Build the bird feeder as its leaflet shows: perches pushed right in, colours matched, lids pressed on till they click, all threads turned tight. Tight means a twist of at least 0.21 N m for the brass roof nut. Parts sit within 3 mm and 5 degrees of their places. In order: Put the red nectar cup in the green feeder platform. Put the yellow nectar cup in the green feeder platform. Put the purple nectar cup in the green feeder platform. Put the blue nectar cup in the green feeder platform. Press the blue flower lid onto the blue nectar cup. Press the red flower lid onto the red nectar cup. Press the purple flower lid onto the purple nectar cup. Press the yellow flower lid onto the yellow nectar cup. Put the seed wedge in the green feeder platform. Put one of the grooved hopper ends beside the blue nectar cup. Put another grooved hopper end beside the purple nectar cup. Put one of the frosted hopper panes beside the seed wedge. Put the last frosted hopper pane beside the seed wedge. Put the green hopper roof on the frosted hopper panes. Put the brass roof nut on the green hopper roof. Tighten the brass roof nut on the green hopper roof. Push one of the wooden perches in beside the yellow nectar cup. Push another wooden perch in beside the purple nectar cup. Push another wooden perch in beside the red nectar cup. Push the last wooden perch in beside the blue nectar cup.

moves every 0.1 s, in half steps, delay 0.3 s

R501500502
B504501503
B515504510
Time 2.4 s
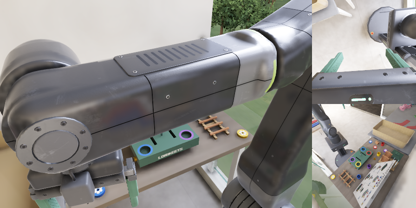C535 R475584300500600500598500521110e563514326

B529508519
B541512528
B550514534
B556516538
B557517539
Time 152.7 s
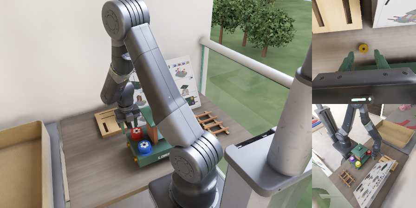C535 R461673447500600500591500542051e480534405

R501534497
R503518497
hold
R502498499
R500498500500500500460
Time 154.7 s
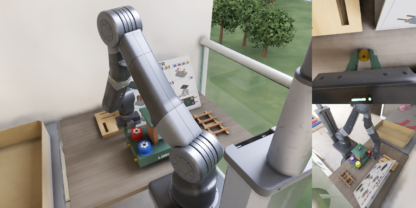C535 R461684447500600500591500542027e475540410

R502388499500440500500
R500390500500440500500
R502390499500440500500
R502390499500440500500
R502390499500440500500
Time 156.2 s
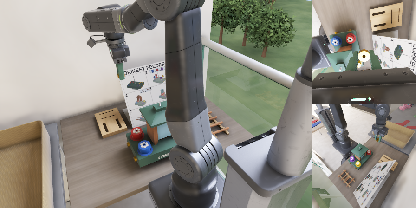C535 R462598447500600500462500592027e513515373

R593498488499440498500
R588518481501440497500
R575540472502440499500
R560556463500440500500
R546572456500438500500
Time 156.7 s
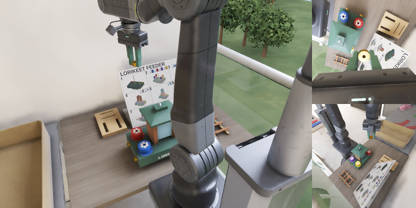C535 R480588446499600500418500557027e522514365

R537582451500440500500
R530582450500444500500
R526574454502450499500
R518554466502464499500
R511532480500478500500
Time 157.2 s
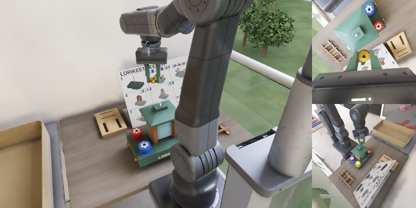C535 R495604436499600500400499504027e529514356

R505514491498488501500
R501504497500496500500
hold
R500498500
hold
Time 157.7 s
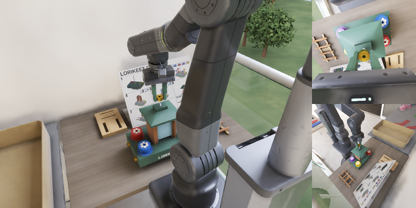C535 R500617428499600500403499474027e530514353

hold
hold
R499500503
hold
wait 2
R499506498
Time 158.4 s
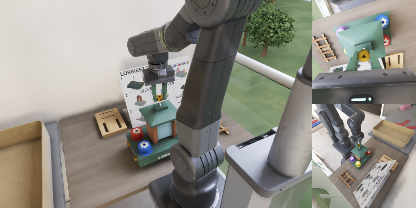C535 R499617428500600500403500475027e530514353

R501514497
R501518497
R500518500
R500516500
R500514500
R500508500
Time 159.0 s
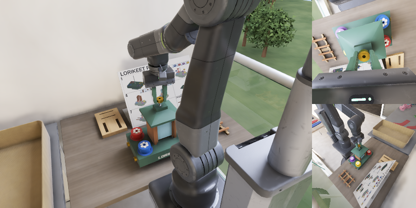C535 R500620428500600500403500475027e530514354

hold
hold
R500502500500526500500
R500502500500554500500
R500502500500582500500
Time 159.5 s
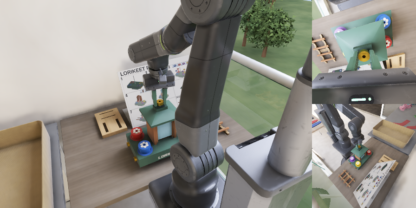C535 R499622428500600500403500475027e529514356

R500502500500602500500
R500502500500612500500
R500502500500614500500
R500502500500614500500
R500502500500614500500
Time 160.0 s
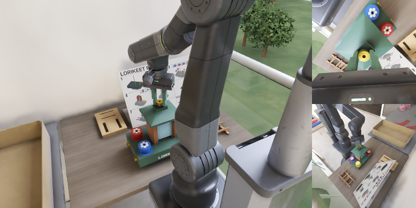C535 R499622428500600500408500539027e529514356

R500502500500614500500
R500502500500614500500
R500502500500614500500
R500502500500614500500
R500502500500614500500
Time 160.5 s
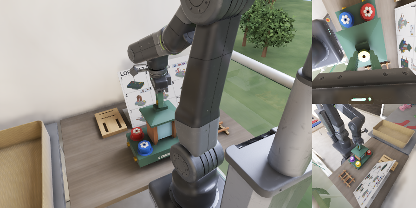C535 R499622428500600500478500598027e529514356

R500502500500614500500
R500502500500614500500
R502502499500614500500
R502502499500614500500
R502502499500614500500
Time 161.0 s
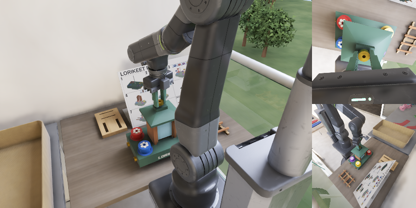C535 R499622428501600500580500559027e528514356

R502502499500614500500
R502502499500614500500
R502502499500614500500
R502502499500614500500
R502502499500614500500
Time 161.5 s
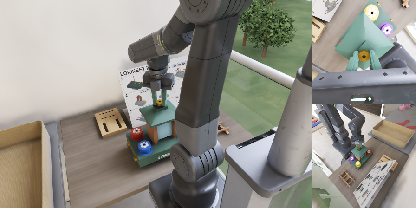C535 R500623428500600500592500460027e528514356

R499502498500614500500
R499502498500614500500
R499502498500610500500
R499502498500592500500
R500502500500570500500
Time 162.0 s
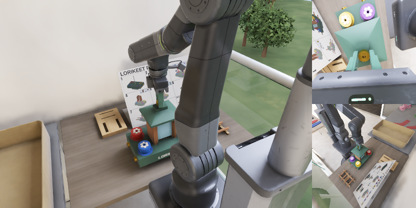C535 R500623428500600500511500401027e528514356

R500502500500540500500
hold
hold
hold
R500502500500500500513
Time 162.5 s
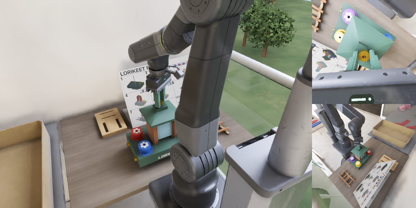C535 R500623428500600500450500413027e528514356

hold
hold
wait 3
R500500500500486500500
R500500500500462500500
R500500500500434500500
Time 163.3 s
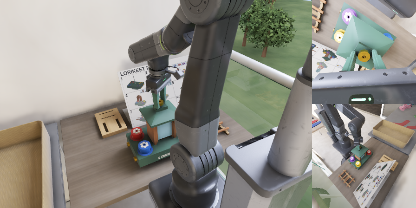C535 R500623428500600500450500414040e528514356

R500500500500408500500
R500500500500392500500
R500500500500388500500
R499498498500388500500
R501498497500388500500
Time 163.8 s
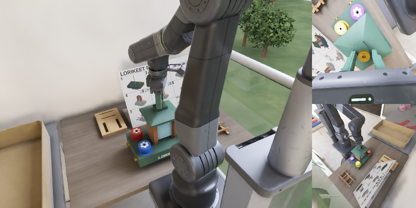C535 R500623428500600500484500401040e528514356

R502500499500388500500
R501500502500388500500
R500500500500388500500
R500500500500388500500
R500500500500386500500
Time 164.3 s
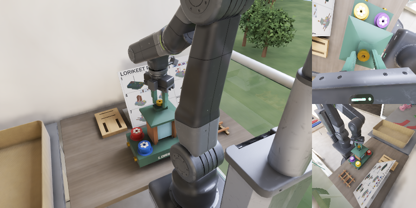C535 R500623428500600500583500444040e528514356

R500500500500386500500
R500500500500388500500
R500498500500388500500
R500498500500388500500
R500500500502388499500
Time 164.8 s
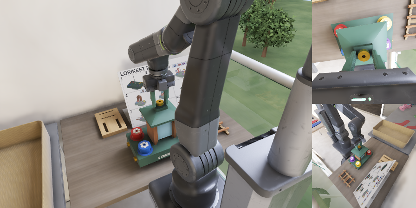C535 R500623428500600500589500545040e528514356

R500500500502388499500
R500500500500388500500
R500500500500388500500
R500500500500388500500
R500498500500386500500
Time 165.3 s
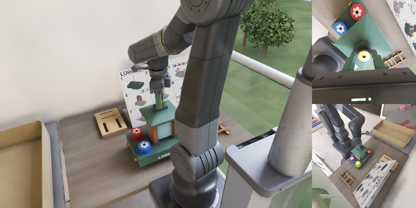C535 R500623428500600501506499600040e529514356

R500498500500386500500
R500500500500388500500
R500500500500388500500
R500500500500398500500
R500500500500418500500
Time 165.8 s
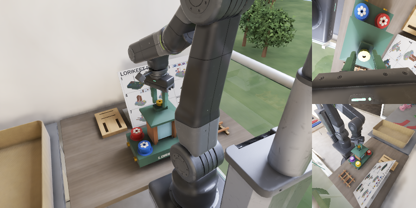C535 R499623428500600500416500555040e528514356

R500500500500448500460
R500500500500478500500
hold
R500500500500500500500
hold
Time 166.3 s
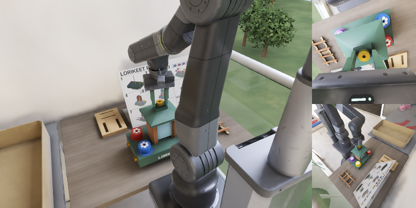C535 R499623428500600500403500477040e528514356

hold
R500500500500514500500
R500500500500538500500
R500500500500566500500
R500500500500592500500
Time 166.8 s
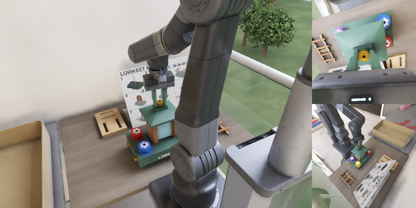C535 R499623428500600500403500476027e528514356

R500500500500608500500
R500500500500612500500
R500500500500612500500
R500500500500612500500
R500500500500614500500
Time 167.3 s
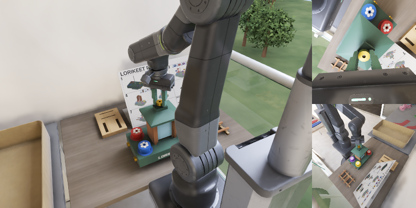C535 R499623428500600500413500550027e528514356

R500500500500614500500
R500500500500612500500
R500500500500612500500
R500500500500612500500
R500500500500612500500
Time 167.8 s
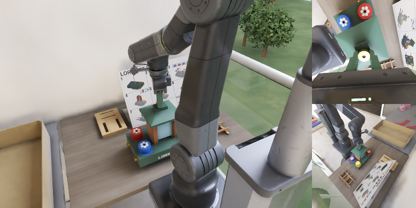C535 R499623428500600500500500600027e528514356

R500500500500614500500
R500500500500614500500
R500500500500612500500
R500500500500612500500
R500500500500612500500
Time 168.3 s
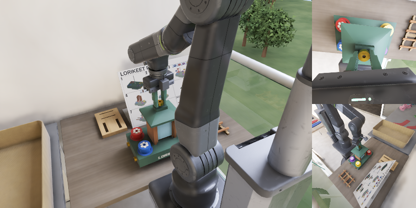C535 R499623428500600500581500559027e528514356

R500500500500612500500
R500500500500614500500
R500500500500614500500
R500500500500612500500
R500500500500612500500
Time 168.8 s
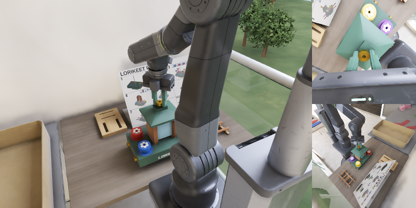C535 R499623428500600500587500450027e528514356

R500500500500612500500
R500500500500612500500
R500500500500602500500
R500500500500582500500
R500500500500554500500
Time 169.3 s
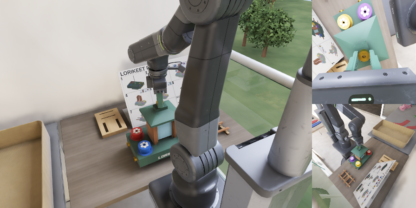C535 R499623428500600500500500400027e528514356

R500500500500524500500
hold
hold
R500500500500500500513
hold
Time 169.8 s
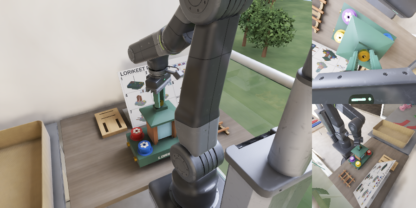C535 R499623428500600500450500414027e528514356

hold
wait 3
R500498500500496500500
R500498500500474500500
R500500500500448500500
R500500500500420500500
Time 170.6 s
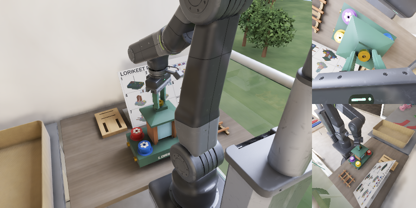C535 R499623428500600500450500414040e528514357

R500500500500398500500
R500500500500390500500
R501500497500388500500
R502500499500388500500
R500500500500388500500
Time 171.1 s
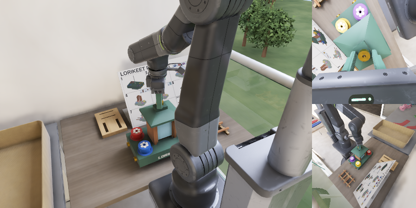C535 R499623428500600500493500400040e528514356

R500500500500388500500
R500500500500386500500
R500500500500386500500
R500500500500388500500
R500500500499388498500
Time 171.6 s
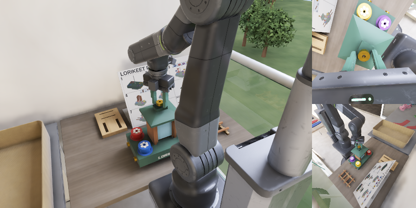C535 R499623428500600500588500453040e528514356

R500498500499388498500
R500498500500388500500
R500500500500388500500
R500500500500388500500
R500500500500386500500
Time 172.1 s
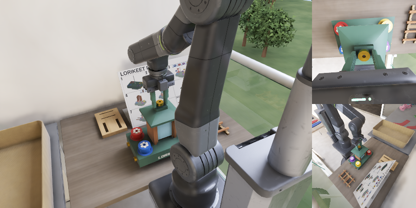C535 R499623428500600500590500544040e528514356

R500500500500386500500
R500500500500388500500
R500500500500388500500
R500500500500388500500
R500500500500388500500
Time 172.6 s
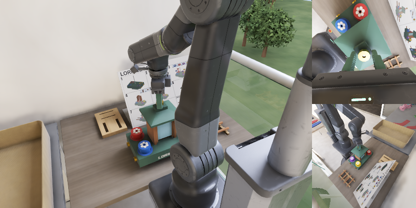C535 R499623428500600500506500600040e528514356

R500500500500388500500
R500500500500388500500
R500500500500390500500
R500500500500408500500
R500498500500432500460
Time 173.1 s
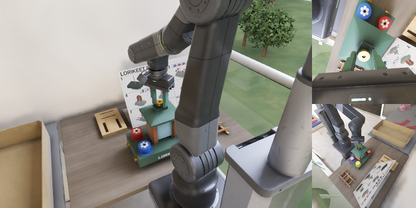C535 R499623428500600500417500555040e528514356

R502498499501462502500
hold
hold
hold
R500500500
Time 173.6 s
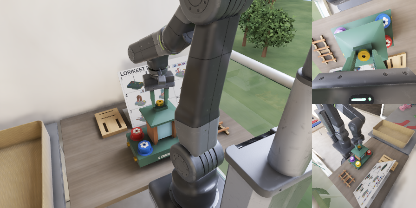C535 R499623428500600500403500475040e528514356

R500500500499504498500
R500500500499526498500
R500500500500552500500
R500500500500580500500
R500500500500602500500
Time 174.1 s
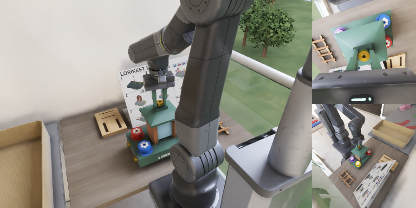C535 R499623428500600500402500478027e528514356

R500500500500610500500
R500500500500612500500
R500500500500614500500
R500500500500614500500
R502500499500612500500
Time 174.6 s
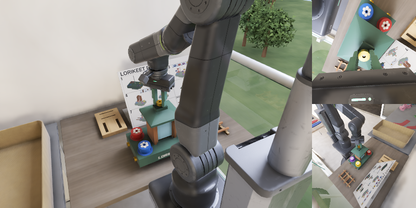C535 R499623428500600500419499558027e528514356

R502500499500612500500
R502500499500612500500
R502500499500612500500
R502500499500614500500
R502500499500614500500
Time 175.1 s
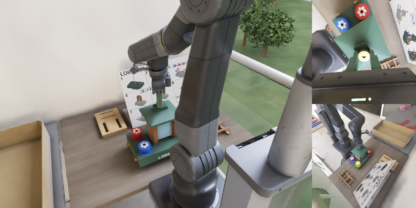C535 R499623428500600501500499600027e528514356

R502500499500612500500
R502500499500612500500
R501500497500612500500
R501500497500614500500
R501500497500614500500
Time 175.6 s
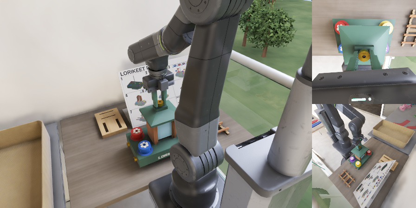C535 R499623428500600500591500541027e528514356

R499500498500612500500
R499500498500612500500
R499500498500612500500
R499500498500614500500
R499500498500614500500
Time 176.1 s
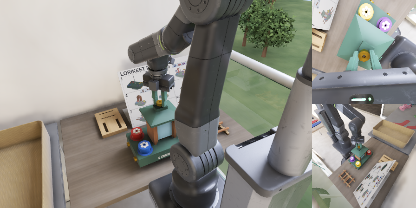C535 R500623428500600500581500441027e528514356

R499500498500612500500
R499500498500608500500
R500500500500592500500
R500500500500570500500
R500500500500538500500
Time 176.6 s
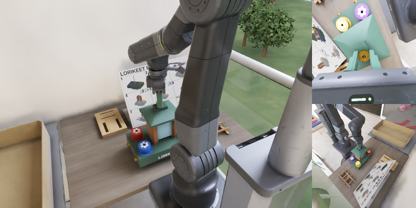C535 R500623428500600500500500400027e528514357

hold
R500500500500502500500
hold
hold
R500500500500500500513
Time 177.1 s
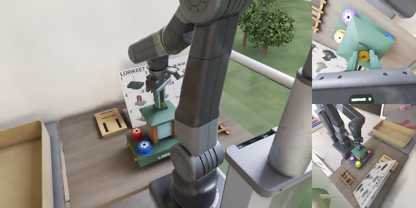C535 R500623428500600500450500414027e528514357

hold
hold
hold
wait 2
R500500500500496500500
R500500500500474500500
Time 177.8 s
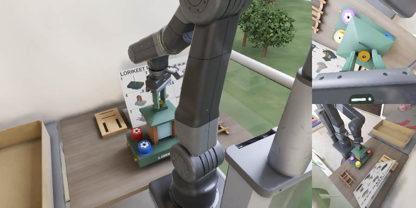C535 R500623428500600500449500414040e528514357

R500500500500448500500
R500500500500420500500
R500500500500398500500
R500500500500388500500
R499500498500388500500
R500500500500388500500
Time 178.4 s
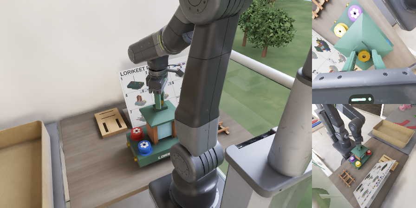C535 R500623428500600500483500401040e528514357

R500500500500388500500
R500500500500388500500
R500500500500388500500
R500500500500386500500
R500500500500386500500
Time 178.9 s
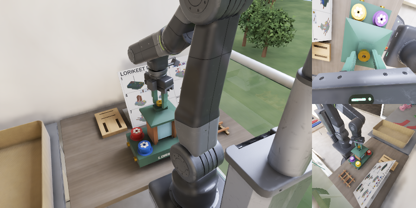C535 R499623428500600500577500436040e528514357

R500498500500388500500
R500498500500388500500
R500500500500388500500
R500500500499388498500
R502500499499388498500
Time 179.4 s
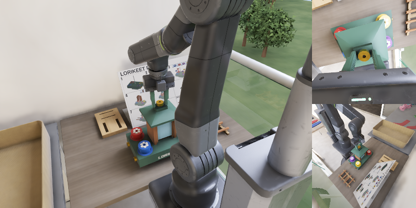C535 R499623428500600500597500525040e528514356

R500500500500388500500
R500500500500388500500
R500500500500386500500
R500500500500386500500
R500500500500388500500
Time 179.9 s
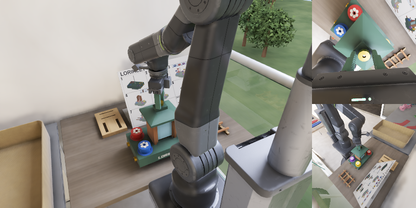C535 R499623428500600500517500599040e528514356

R500500500500388500500
R500500500500388500500
R500500500500388500500
R500500500500390500500
R500498500500408500500
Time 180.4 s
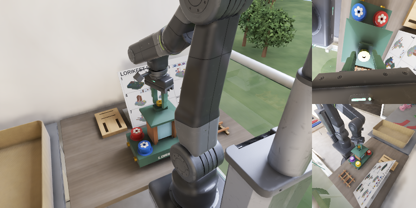C535 R499623428500600500430500571040e528514357

R500498500501432502460
R502500499501462502500
hold
R500500500
hold
